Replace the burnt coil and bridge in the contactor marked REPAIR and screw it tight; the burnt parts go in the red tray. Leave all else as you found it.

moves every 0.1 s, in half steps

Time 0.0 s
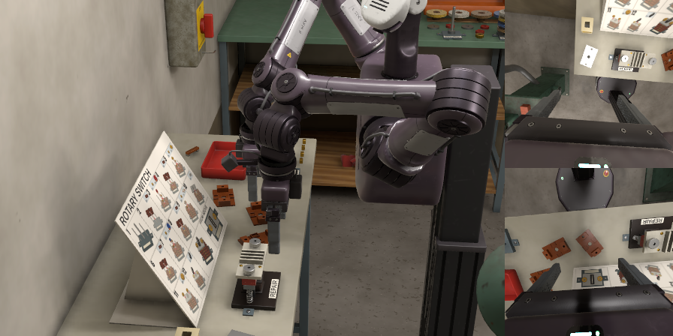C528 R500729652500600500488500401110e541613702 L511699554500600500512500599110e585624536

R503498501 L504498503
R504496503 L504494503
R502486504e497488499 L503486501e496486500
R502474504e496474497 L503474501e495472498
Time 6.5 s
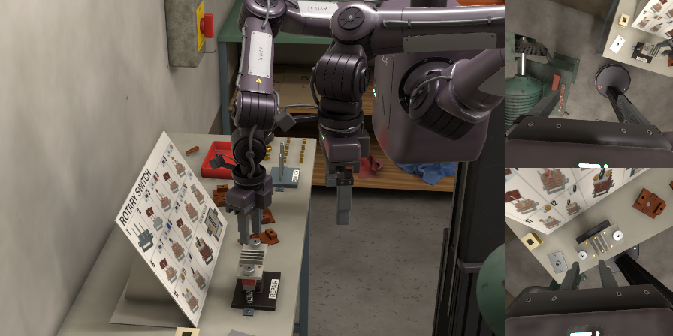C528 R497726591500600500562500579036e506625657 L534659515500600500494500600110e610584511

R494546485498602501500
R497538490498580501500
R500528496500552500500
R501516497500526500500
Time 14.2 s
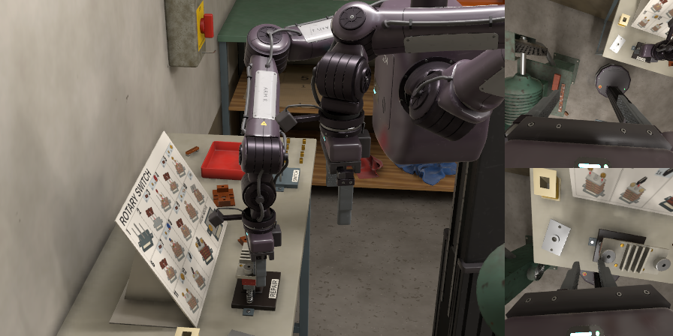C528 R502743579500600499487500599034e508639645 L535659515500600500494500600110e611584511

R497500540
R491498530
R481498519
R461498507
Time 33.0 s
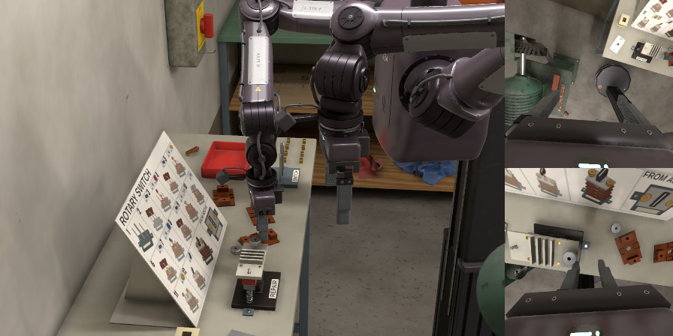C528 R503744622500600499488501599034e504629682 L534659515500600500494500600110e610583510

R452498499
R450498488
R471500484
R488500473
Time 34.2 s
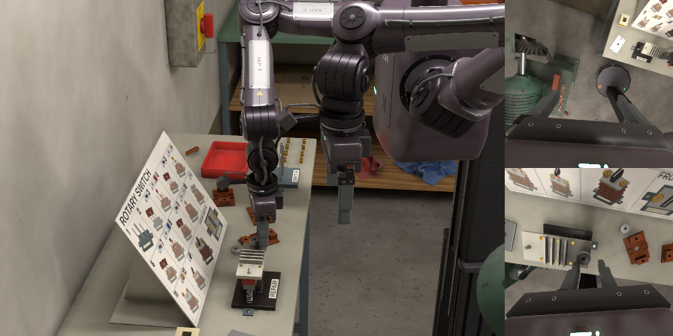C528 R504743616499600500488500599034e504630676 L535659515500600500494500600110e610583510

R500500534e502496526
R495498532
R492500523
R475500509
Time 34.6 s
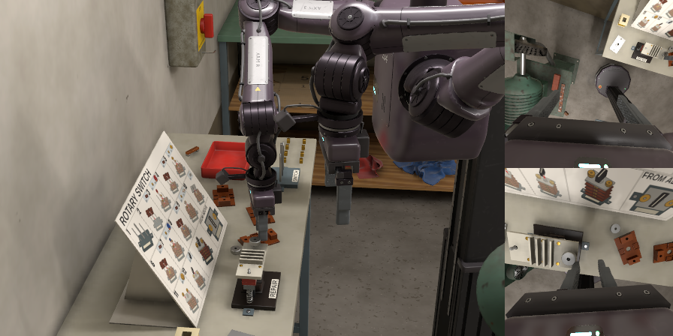C528 R503744622500600500488500599034e504629682 L534659515500600500494500600110e610583510

R453498498
R453498489
R473498483
R491500475
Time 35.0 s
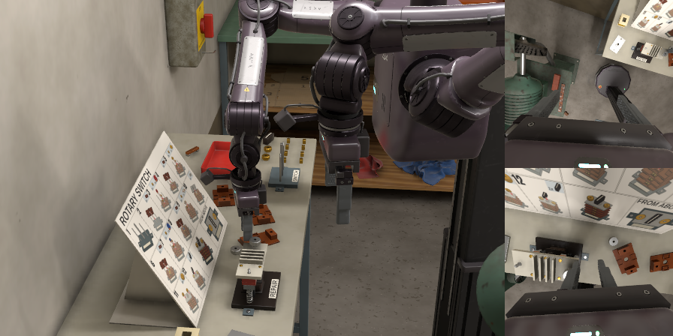C528 R494743621500600500488500599034e504629680 L534659515500600500494500600110e610583510

R504500466
R514498467
R521498480
R528500489
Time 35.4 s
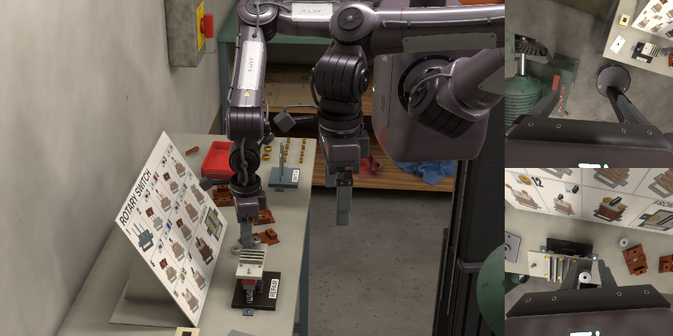C528 R495743614499600499488500599034e504630675 L534659515500600500494500600110e611583510

R533498494
R527496495
hold
R504500500
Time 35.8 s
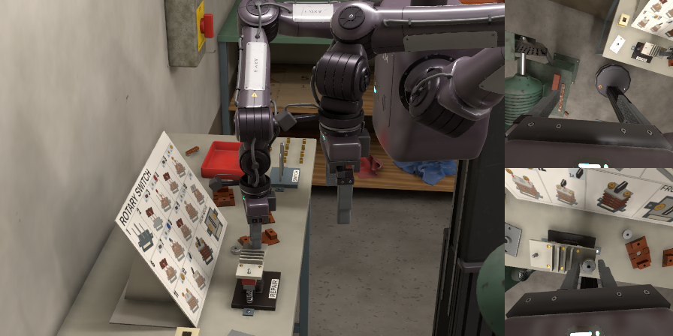C528 R500743613499600500488500599034e504631674 L534659515500600500494500600110e610583510

hold
R503498501500500500466
R502498504
hold
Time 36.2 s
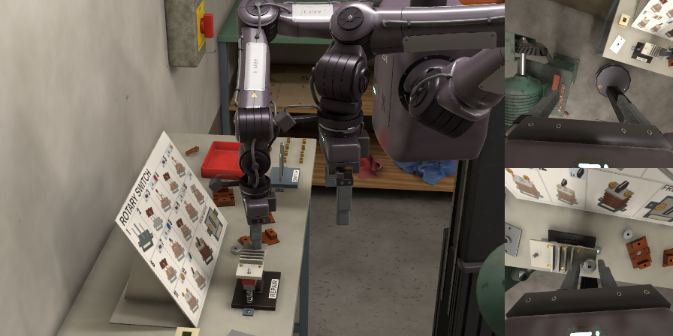C528 R500743613500600500488500599034e504631674 L534659515500600500494500600110e610583510

hold
hold
hold
hold
R503498501500470500500
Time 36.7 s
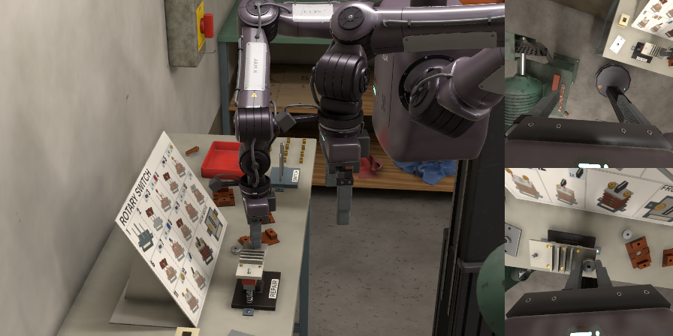C528 R500743613500600500488500599024e504631674 L534659515500600500494500600110e610583510

R503496501500424500500e502470478
R501496502500398500500
R501494502500390500500
R503494501500418500500
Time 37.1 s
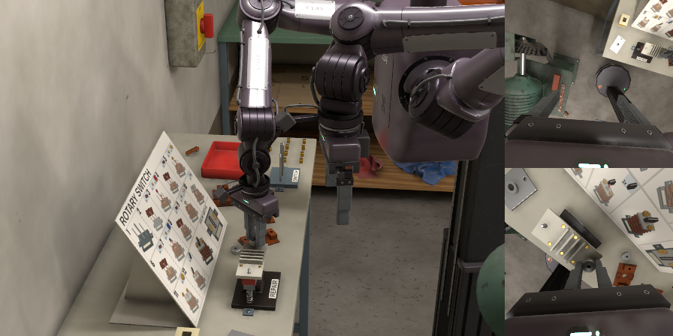C528 R500743613500600500427500569024e504624669 L534659515500600500494500600110e610583510

R503496501500464500500
hold
hold
R503496501498500501500
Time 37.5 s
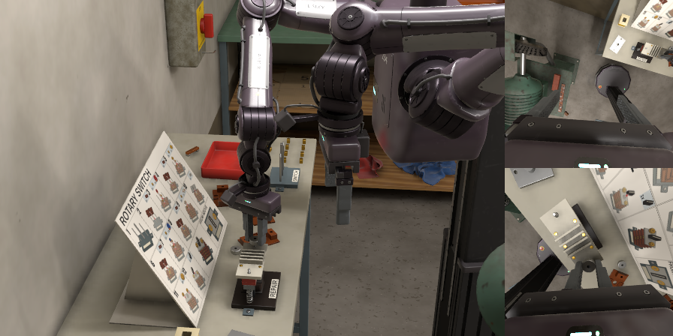C528 R500742613500600500417500556024e505622668 L534659515500600500494500600110e610583510

R503488501
R502476504500496500500
R497472511500480500500
R490476519500458500500
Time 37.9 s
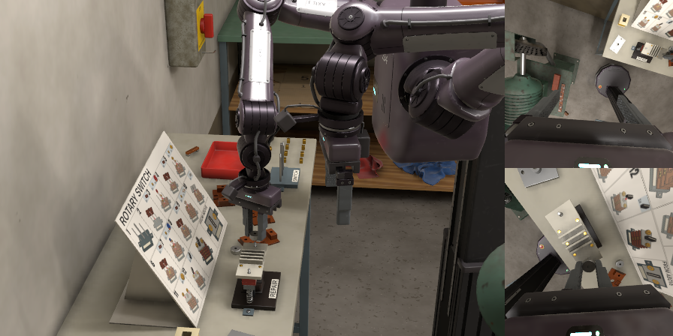C528 R499738613500600500414500550024e505619670 L534659515500600500494500600110e610583510

R481486528500432500500e505480513
R476498536500410500500e499506532
R472516540500400500500e494532540
R472534540500398500500e493546533
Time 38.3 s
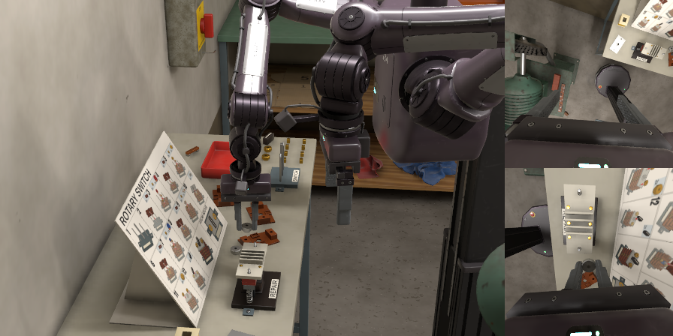C528 R494738620500600500401500490024e505619676 L534659515500600500494500600110e610583510

R473560535501406502500e493560524
R478582530501418502500e493576513
R486592521500444500500e496584505 Le496500500
R493588513500470500500e499576494
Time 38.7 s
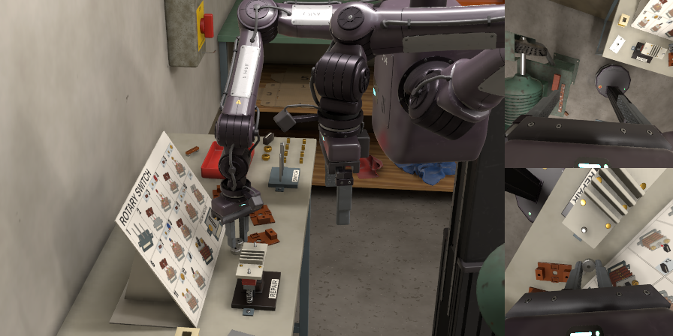C528 R489755626500600500423500436024e504635680 L534659515500600500494500600110e610584511

R498566505499486503500e500548484
R501542502e500530484
R501522502500500500500e503524496
R504512503e503520501
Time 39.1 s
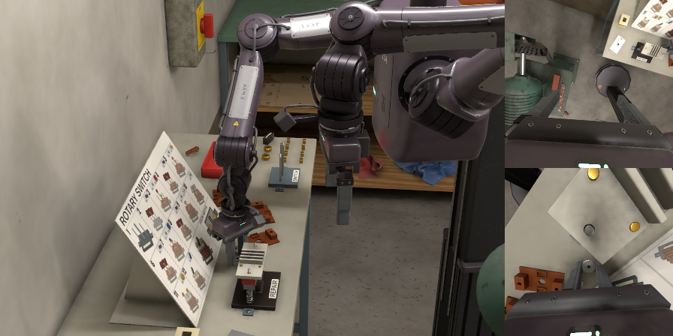C528 R488766627500600500427500431024e504644677 L534659515500600500494500600110e610584510

R504504503e502510504
hold
hold
hold
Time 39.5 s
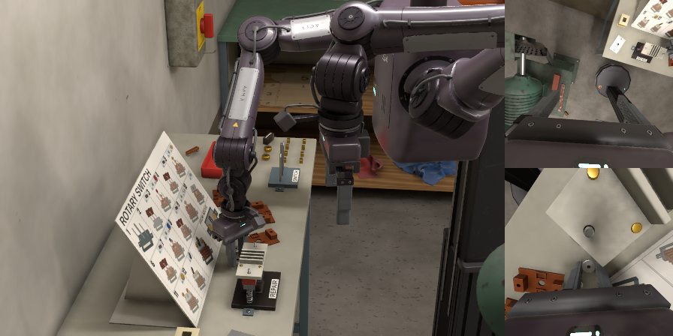C528 R488767627500600500427500432024e504645678 L534659515500600500494500600110e610584510

R501502502500500500540
R501502502500500500540
R501502502500500500540
R501502502500500500540
R501498502498500501533
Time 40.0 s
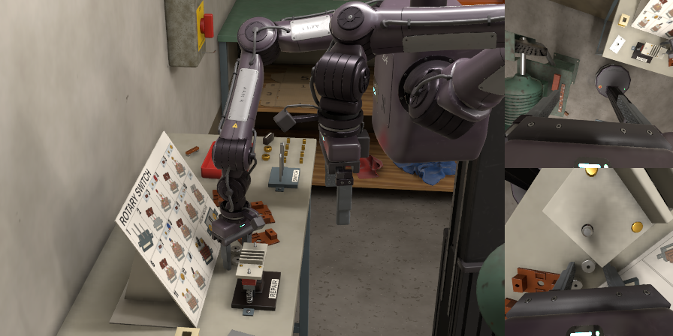C528 R488767627500600500427500431058e504645678 L534659515500600500494500600110e610584510

R504498503
hold
hold
R501498502
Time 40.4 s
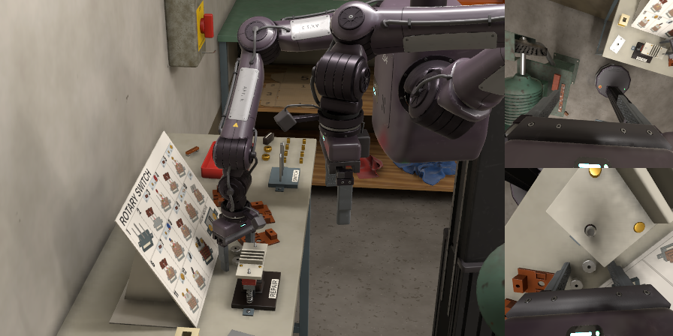C528 R488767627500600499427500432070e504645678 L534659515500600500494500600110e610584510

hold
R501496502
R501482502
R503462501
R505430497500504500500
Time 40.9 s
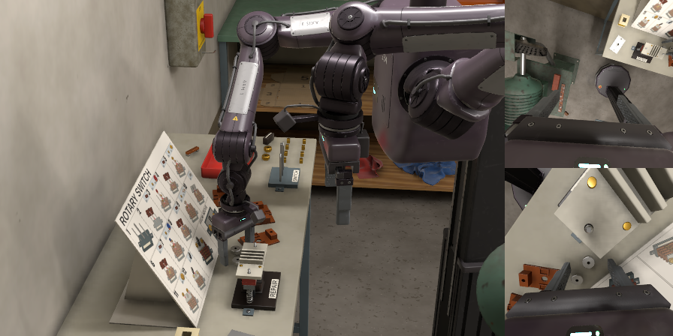C528 R488761627500600499427500432070e504642680 L534659515500600500494500600110e610584510

R508404489500512500500
R514392470500530500500
R522394448500552500500
R532420420502576499500
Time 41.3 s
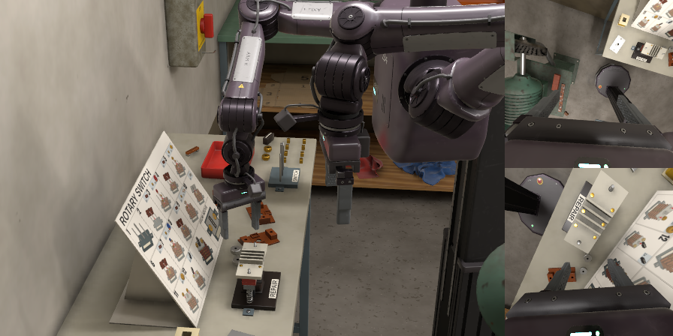C528 R491738618499600499410499457070e504631682 L534659515500600500494500600110e610584510

R538454401502592499500
R533494410500584500500
R526524434500564500500
R514538467500534500500
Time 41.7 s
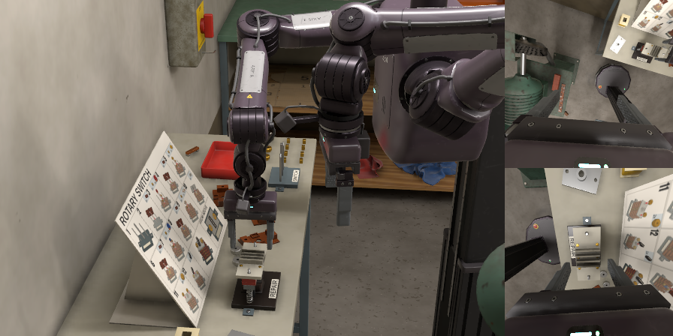C528 R498739600500600501401500510070e504637668 L534659515500600500494500600110e610584510

R505540493498510501500
R502536504
R503528505
R503516501
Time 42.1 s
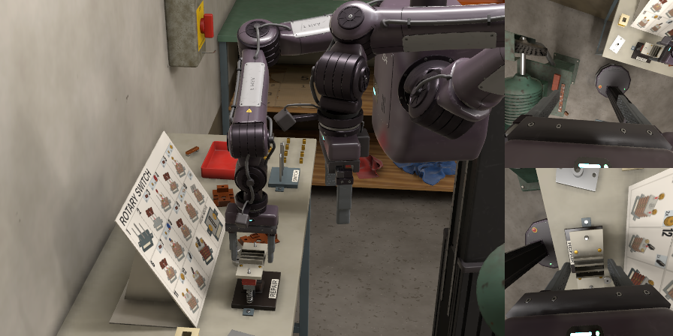C528 R498746600500600500401500512070e504642665 L534659516500600500494500600110e610584510

R503504501500500500500
hold
hold
hold
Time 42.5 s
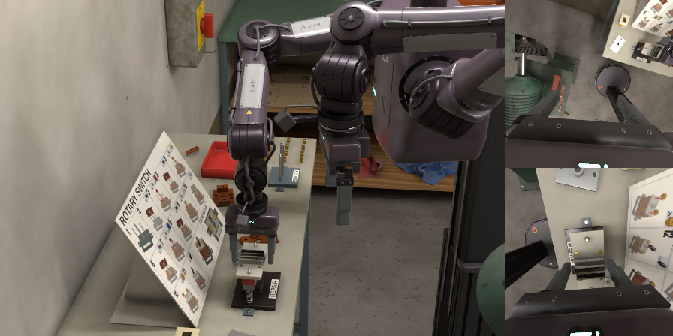C528 R498746600500600500401500512070e504643665 L534659515500600500494500600110e610584510

hold
hold
R502498504
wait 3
R502498504500500500481
hold
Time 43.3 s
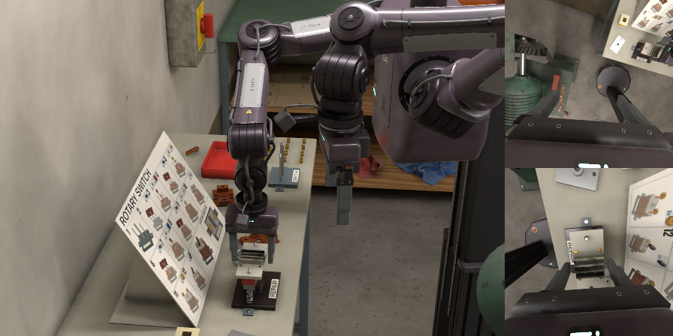C528 R498746600500600500401500512070e504643665 L534659515500600500494500600110e610584510

R501500502
hold
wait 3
R504498503500500500494
hold
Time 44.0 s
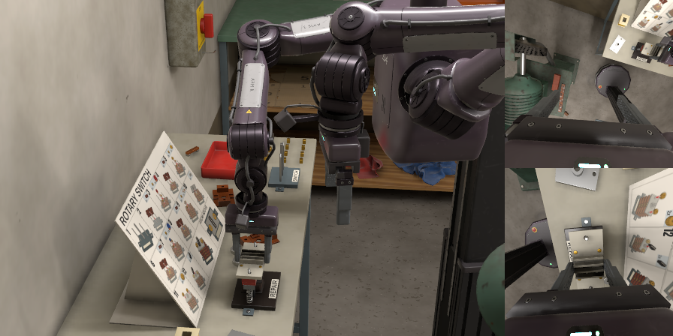C528 R498746600500600500401500512055e504643665 L534659515500600500494500600110e610584510

R501498502
hold
hold
R502488504
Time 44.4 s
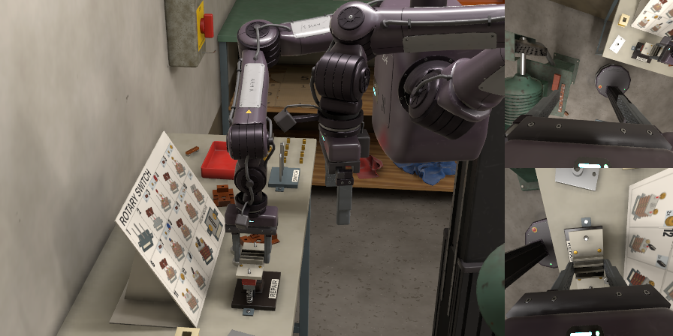C528 R498746600500600500401500512055e504643665 L534659515500600500494500600110e610584510

R502476504
R503468501
R505466504
R509470529
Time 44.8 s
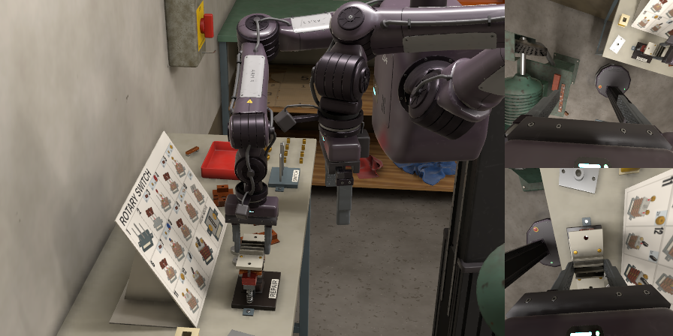C528 R498740601500600500401499512055e504640667 L534659515500600500494500600110e610584510

R518480559
R526492591e503484582
R532500615e511484601
R536506623e519488612
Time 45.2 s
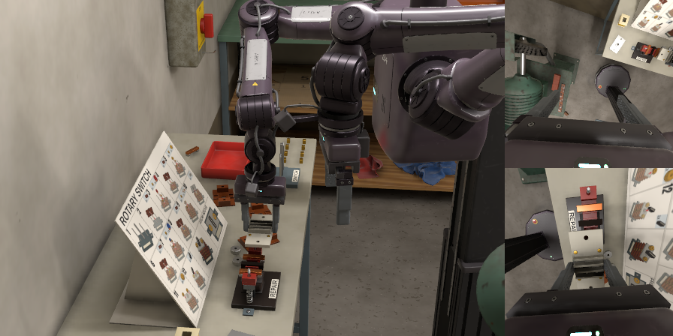C528 R504738622499600500401499512055e505636685 L534659515500600500494500600110e610584510

R536510623
R535514622
R536516619
R536520619
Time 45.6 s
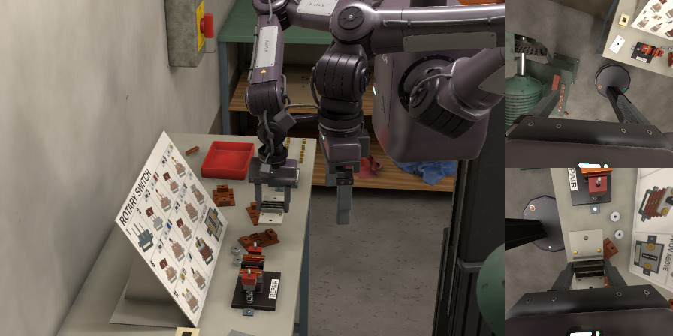C528 R511742648500600500401500512055e514635709 L534659515500600500494500600110e610584510

R535524622
R535528622e598520607
R535530620e616530603
R535538617500502500500e621526583
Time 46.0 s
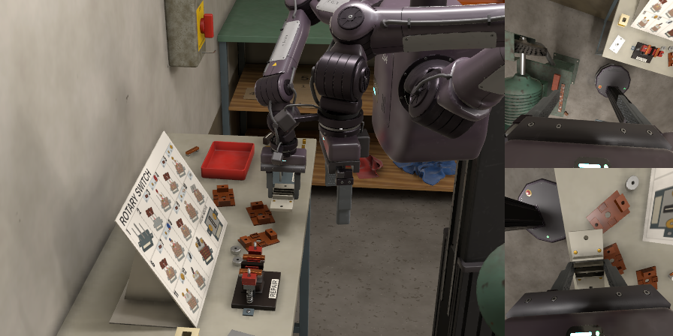C528 R518749675500600500401500512055e535639732 L534659516500600500494500600110e610584510

R532548610e609518560
R526560591e575514535
R519566565e539518513
R509554534e510518502
